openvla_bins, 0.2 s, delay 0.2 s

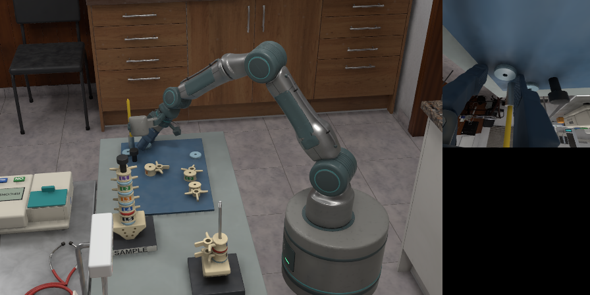R -287 -8 2222, -55 65 52, -34 40 -85, 53. Base. Camera 2044, 0 -85 -53

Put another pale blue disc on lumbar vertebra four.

128 129 128 129 128 128 101 128 128 128
